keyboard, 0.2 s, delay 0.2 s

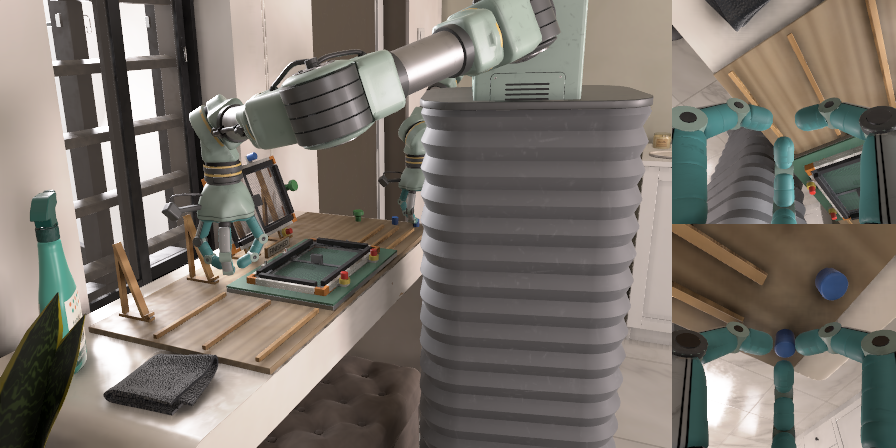R 202 478 1626, 0 100 0, 41 0 91, 22, tips 0 -19 132, 16 10 132, -16 9 132. L -183 361 975, 0 100 0, -90 0 44, 22, tips 0 19 133, 16 -10 133, -17 -10 133. Base. Camera 504, -1 28 96, 100 3 0

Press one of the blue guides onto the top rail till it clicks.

R> x1
